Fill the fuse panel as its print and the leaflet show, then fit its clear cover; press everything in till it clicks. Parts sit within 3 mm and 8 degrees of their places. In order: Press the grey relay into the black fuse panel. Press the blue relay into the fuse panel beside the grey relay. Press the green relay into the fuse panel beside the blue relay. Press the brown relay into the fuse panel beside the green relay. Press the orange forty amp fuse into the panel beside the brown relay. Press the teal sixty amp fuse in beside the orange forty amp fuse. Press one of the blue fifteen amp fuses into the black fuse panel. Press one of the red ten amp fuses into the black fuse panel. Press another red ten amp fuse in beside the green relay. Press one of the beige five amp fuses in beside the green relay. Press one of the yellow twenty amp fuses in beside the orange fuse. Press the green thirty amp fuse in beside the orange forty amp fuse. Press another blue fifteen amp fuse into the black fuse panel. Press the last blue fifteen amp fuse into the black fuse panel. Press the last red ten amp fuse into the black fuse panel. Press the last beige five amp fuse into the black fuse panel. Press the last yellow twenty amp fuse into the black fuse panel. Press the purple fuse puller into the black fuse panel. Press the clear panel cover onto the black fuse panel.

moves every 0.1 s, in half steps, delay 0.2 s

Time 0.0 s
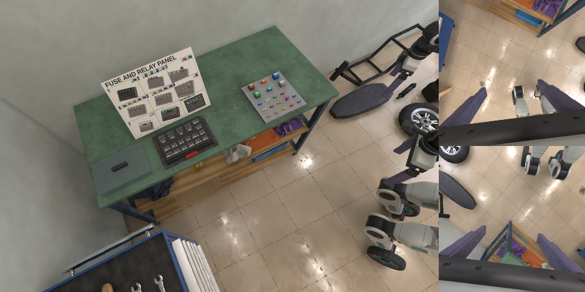C564 R680711419500600500447500415128e748676417 L645700318500600500553500585128e647667251

hold
R500496500 L500496500
R500486500e500486500 L500486500e500486500
R500472500e500470500 L500470500e500470500
R500458500e500460500 L500458500e500460500
R500448500e499454498 L500450500e501454502
R500450500e499454498 L500450500e501454502
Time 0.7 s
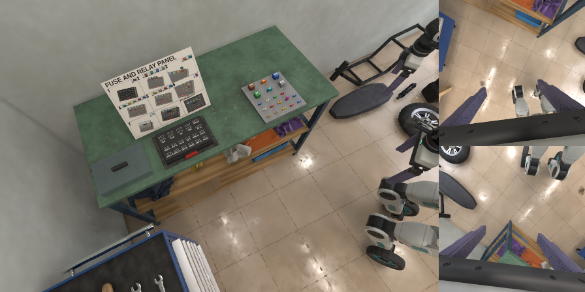C564 R680705419500600500447500415128e748671417 L645694318500600500553500585128e647661251

R500456500e500458500 L500456500e500458500
R500458500e500458500 L500458500e500458500
R500458500e500458500 L500460500e500458500
R500460500e500458500 L500460500e500460500
R500460500e500458500 L500460500e500460500
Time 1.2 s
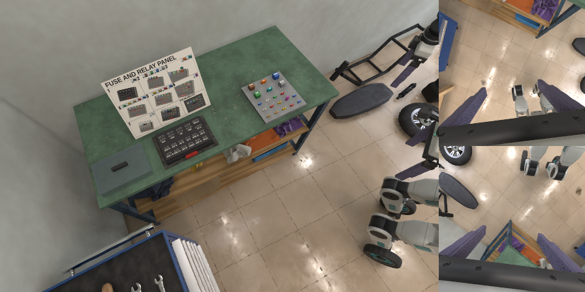C564 R680693419500600500447500415128e747658417 L645682318500600500553500585128e647649251

R500460500e500460500 L500460500e500460500
R500460500e500460500 L500460500e500460500
R500462500e500462500 L500462500e500460500
R500468500e501464502 L500466500e499462498
R500478500e503472505 L500478500e497470495
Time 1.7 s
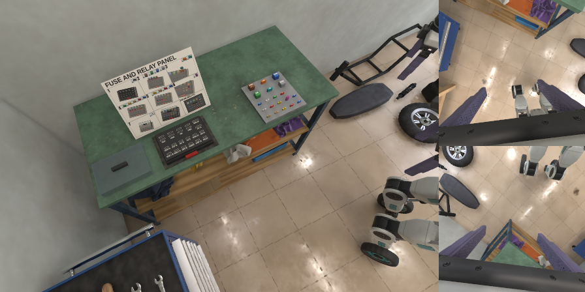C564 R680682419500600500447500415128e747647417 L645671318500600500553500585128e647638251

Re503486503 L500492500
hold
hold
hold
hold
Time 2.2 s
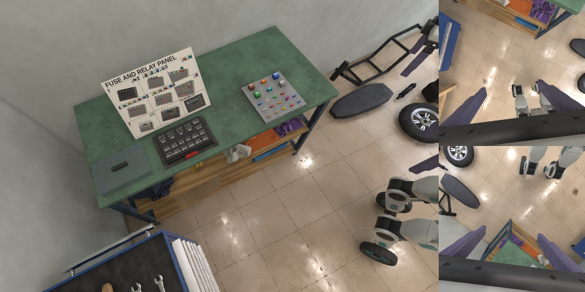C564 R680679419500600500447500415128e748644417 L645668318500600500553500585128e647634251

hold
B504500504
B510500512
B517500520
B523501527
R496500499 L498500499 B530501534
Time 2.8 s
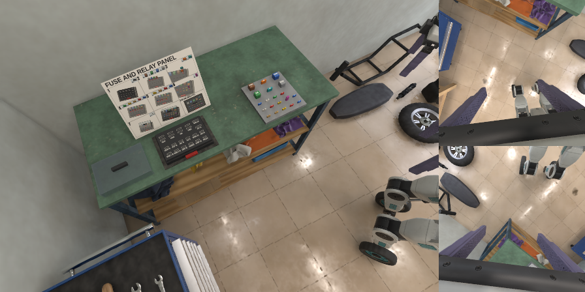C564 R675679419500600500449500414128e741644419 L642668317500600500551500586128e645634249

B536501541
B541502548
L498502499 B546502554
R499500498 B551503560
B555503565
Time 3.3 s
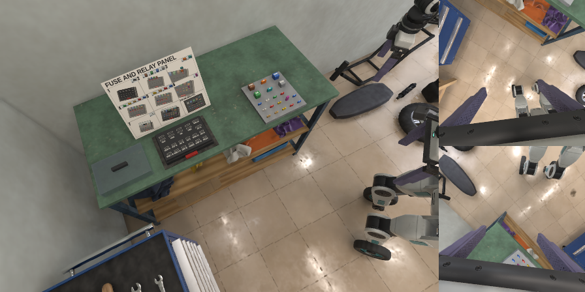C564 R635679412500600500464500407128e702644423 L621668306500600500536500593128e636634240

B559504570
L499500498 B562504574
B565505577
R499500498 B568505579
B570505581
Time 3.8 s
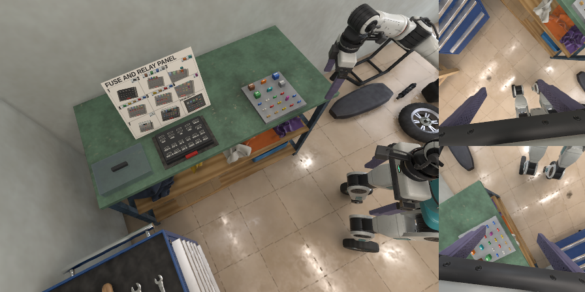C564 R578679388500600500491500400128e640644416 L593668281500600500509500600128e625634222

B570505583
B570506583
B570506583
B570505582
B568505580
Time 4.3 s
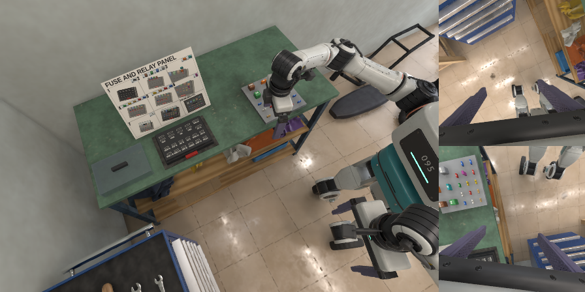C564 R523679342500600500522500402128e572644388 L569668245500600500478500598128e619634199

B566505577
B563504574
B560504571
B557503567
B553503562
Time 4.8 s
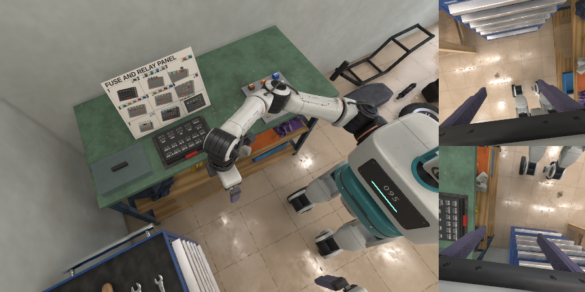C564 R486679285500600500549500413128e521644344 L559668206500600500451500587128e619634177

B547502556
B542502549
R501498502 L501498502 B537502543
B531501536
R499500502 B524500529
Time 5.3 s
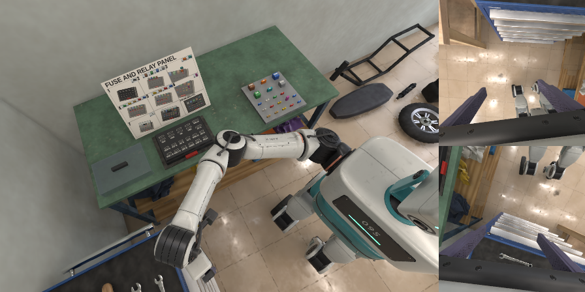C564 R471679241500600500566500425128e493644305 L558668178500600500434500575128e623634161

B518500522
R501498504 B512500514
L499500502 B506500506
R499500502 B503500498
B505500489
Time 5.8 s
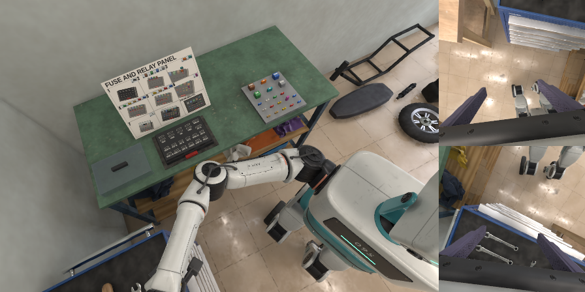C564 R468679225500600500571500430128e485644291 L559668168500600500429500570128e625634156

R499500502 B509500479
L496500499 B514500470
R498502501 B518499461
B522499453
B525499445
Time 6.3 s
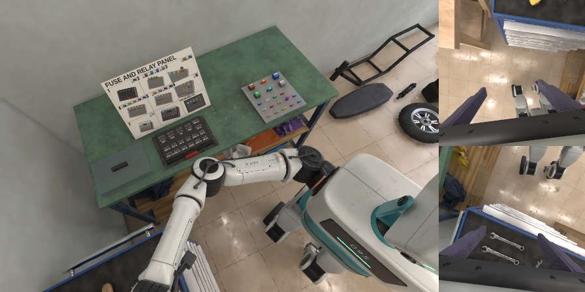C564 R462679232500600500566500425128e483644298 L548668169500600500434500575128e610634152

R498500501 L498502499 B528499438
B531498433
R499500502 L498500501 B533498428
B535497424
L499500502 B536497421
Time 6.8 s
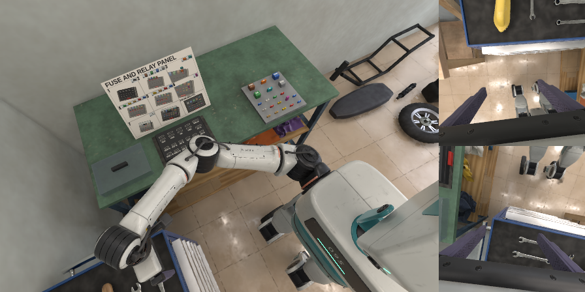C564 R444679258500600500547500412128e479644318 L514668176500600500453500588128e568634145

R499500502 B537497420
B537497419
B536497419
B535498421
B534498425
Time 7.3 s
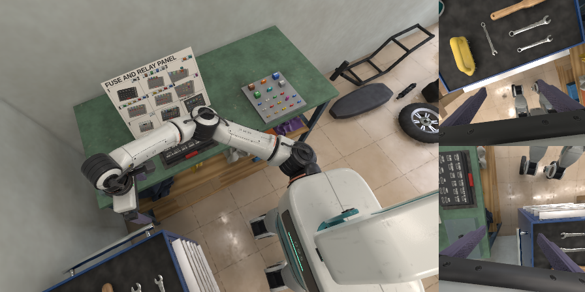C564 R429679296500600500518500402128e482644343 L472668198500600500482500598128e514634152

B533498429
B530498433
B527498439
B524499446
R501500498 B521499454
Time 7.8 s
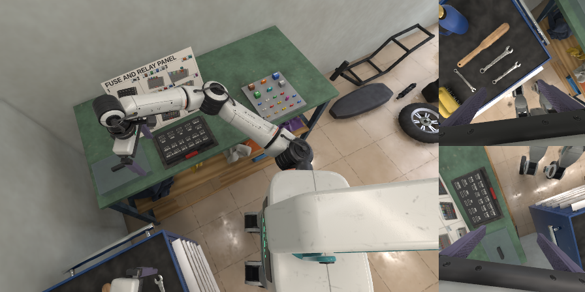C564 R428679336500600500489500401128e490644364 L440668230500600500511500599128e471634170

L501500498 B518499462
R501500498 B514500471
B509500480
R501498496 L501500496 B504500489
R499498496 L501498496
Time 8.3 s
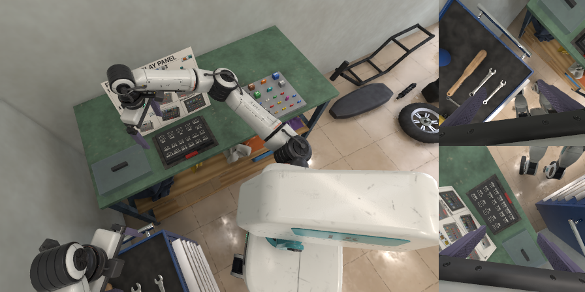C564 R430679353500600500476500403128e496644373 L429668246500600500524500597128e452634184

B501500499
B502500498
R499500502 B502500495
B503500494
B504500492
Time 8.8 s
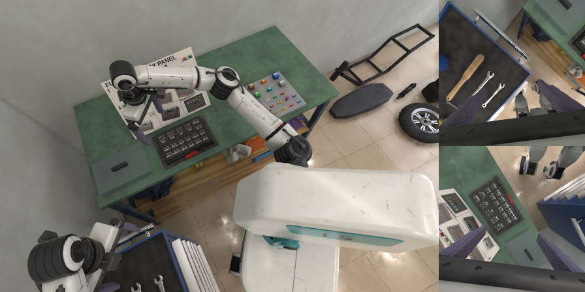C564 R431679355500600500475500403128e496644373 L427668248500600500525500597128e450634185

B504500491
B504500490
B505500489
B506500487
B506500486
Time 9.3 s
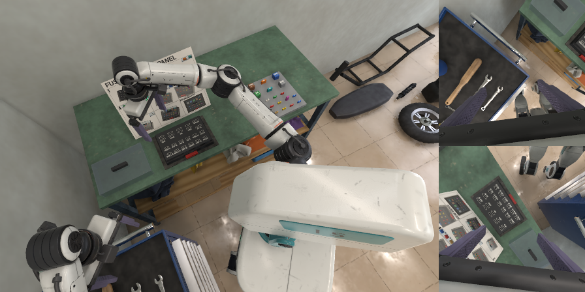C564 R432679359500600500472500404128e498644376 L425668252500600500528500596128e445634189

B507500486
B507500485
B507500484
B507500483
B508500483
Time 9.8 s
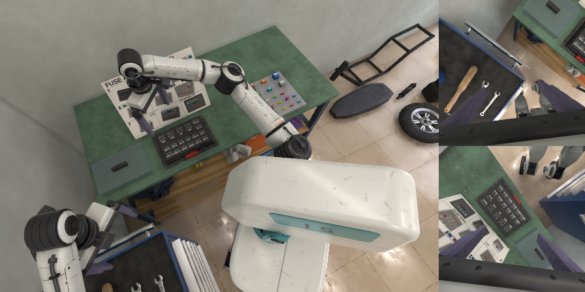C564 R434679366500600500466500406128e501644379 L422668260500600500534500594128e438634196

B508500483
B508500483
B508500482
B508500482
B508500483
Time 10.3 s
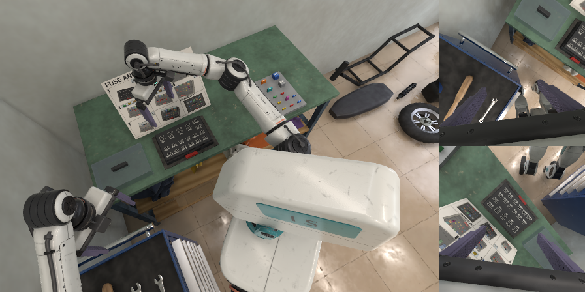C564 R437679374500600500460500408128e505644383 L418668269500600500540500592128e430634204

B508500483
B508499483
B507499484
B507500485
B506500486
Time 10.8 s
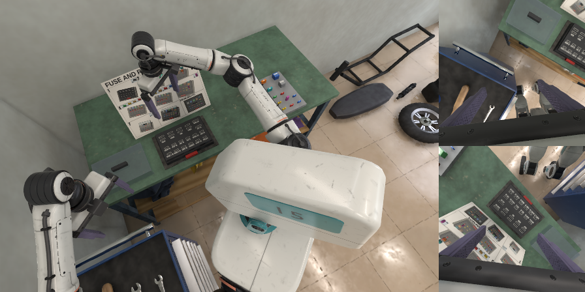C564 R441679383500600500454500411128e509644387 L415668279500600500546500589128e422634213

B506500487
B505500488
B505500489
B505500490
B504500491
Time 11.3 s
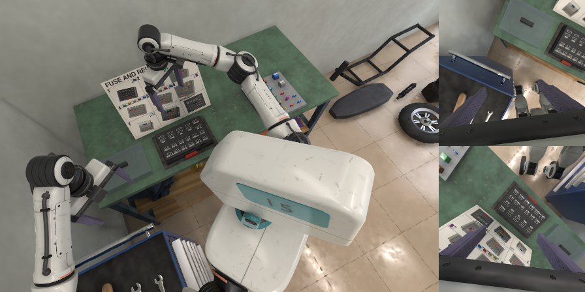C564 R444679389500600500450500413128e513644389 L413668286500600500550500587128e417634220

B503500493
B502500495
B502500496
hold
B501500499
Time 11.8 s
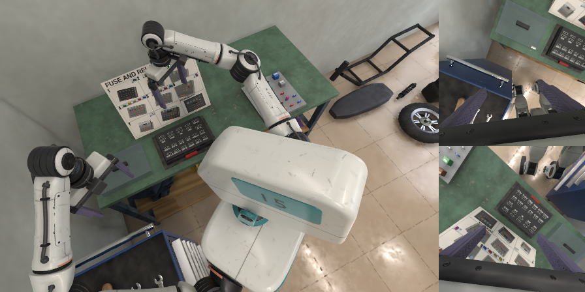C564 R446679392500600500448500415128e514644390 L412668290500600500553500585128e415634223

hold
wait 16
B500500499
B500500491
B500500474
R501500502 L501500502 B500500457
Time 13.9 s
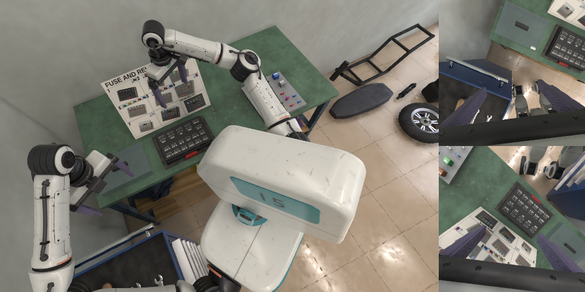C564 R447679392500600500447500415128e515644391 L412668291500600500553500585128e414634225

R503500503 B500500445
R503500503 L501500502 B500500443
B500500449
B500500464
R499500498 B500500482
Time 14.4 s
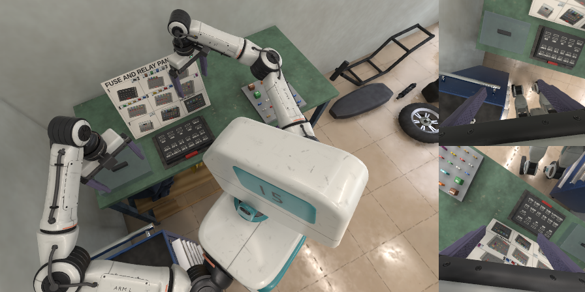C564 R471679405500600500433500426128e539644391 L418668312500600500567500574128e408634247

R497500497 L499500498
hold
R498500499
L500500500
hold
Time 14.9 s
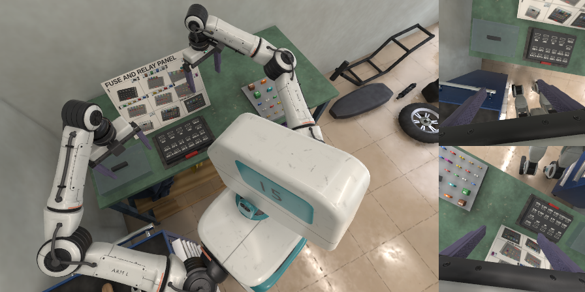C564 R477679407500600500429500429128e543644390 L420668317500600500571500571128e408634251

hold
R519514508498516499460e522496504 L481508486e496498480
R538530518497534497460e546494507 L462518474e494498458
R558540528497542497460e566494509 L444526462e493494441
R572546532496544499460e579492509 L434530455e497490434
R583550537496546499460e584500506 L430534450e499492433
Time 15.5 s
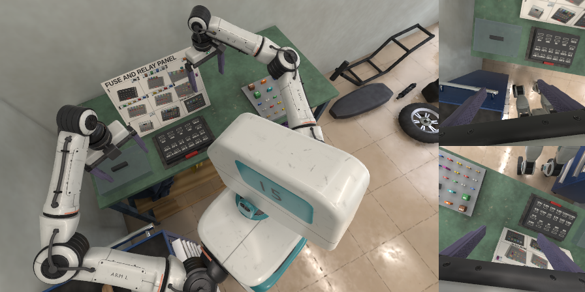C564 R482683410501600499419500442115e551643392 L414671313500600500571500571128e406633243

R587550539494548498460e579518507 L431532452e496506444
R588546541494548498476e574528505 L441528459e493516460
R589546544494546498500e571530500 L455522470e493516473
R590544542494546498500e570528496 L475512484
R590542542496546499500 L491504495
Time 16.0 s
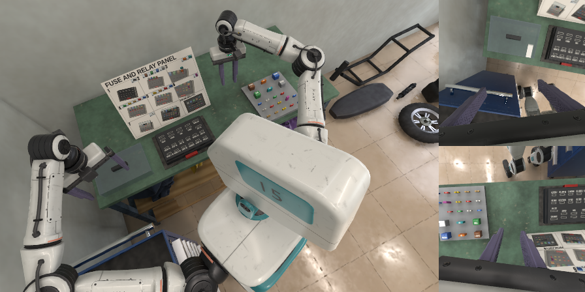C564 R505696420501600494402500482042e573647393 L397679301501600500571499571128e405635229

R589540544496546499500 L498500499
R589540544496546501500
R589540544496546501500
R590540542496546501500
R590540542496546501500
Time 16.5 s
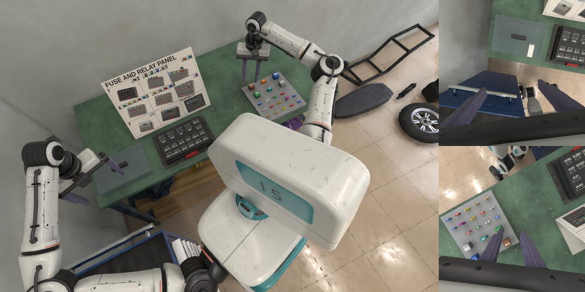C564 R532709433496599489405500530042e589655390 L395680300500600500571500571128e405636229

R589542544496546501500
R587544545495546503500
R584546542497546503500
R578548540499546502500
R571550536499546502500
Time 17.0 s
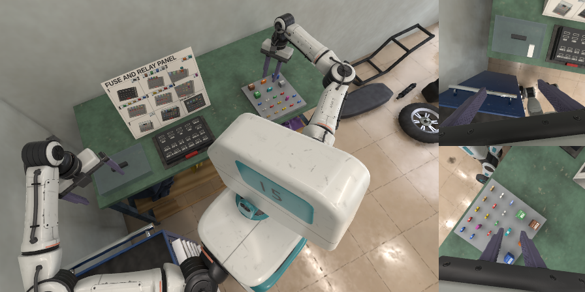C564 R554719443489599487424500565042e599661386 L395680300500600500571500571128e405636229

R554550529497544503500
R536542519499538504500
R516524509500522500500
hold
hold
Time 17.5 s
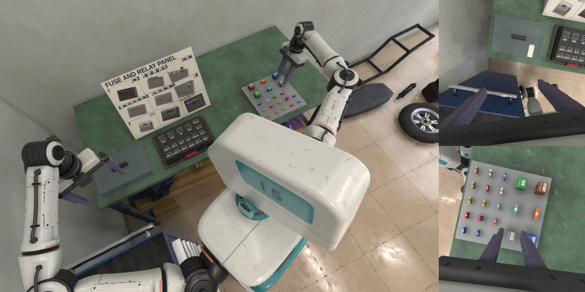C564 R569732451482598491455500589042e602664385 L395680300500600500571500571128e405636229

hold
R504526501
R506548500
R506542500
R502520499
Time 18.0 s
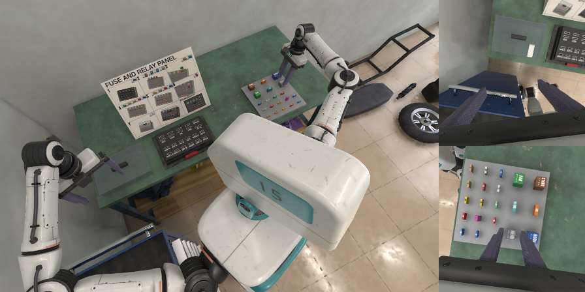C564 R570736451483598491455500589042e602665385 L395680300500600500571500571128e405636229

R501506498
R500502500
hold
R500500500500502500460
hold
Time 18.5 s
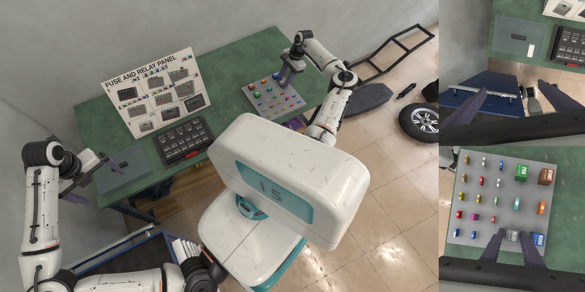C564 R570740451483598491455500589042e602666385 L395680300500600500571500571128e405636229

hold
hold
hold
hold
R499488502
R500464500
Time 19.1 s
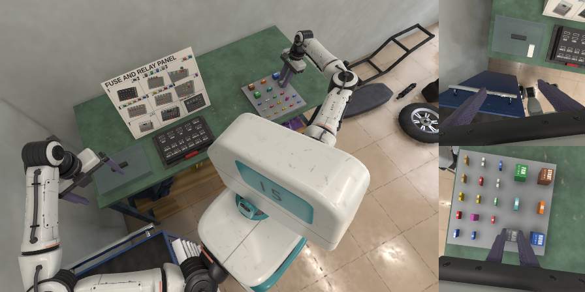C564 R570740450483598491456500590027e602666385 L395680300500600500571500571128e405636229

R484446491
R457442477
R429452464500498500500
R411470455
R405486448
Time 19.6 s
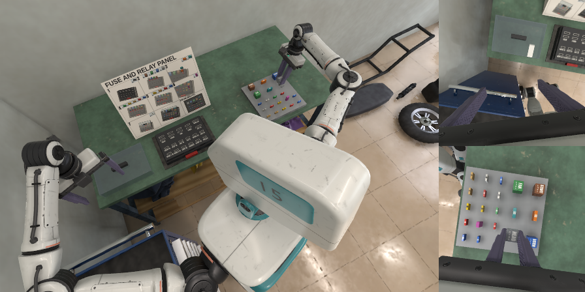C564 R561728446483598492455500590027e604664383 L395680300500600500571500571128e405636229

R403496448e488492505
R403500448e483488509
R400498449
R401500447
R403500448
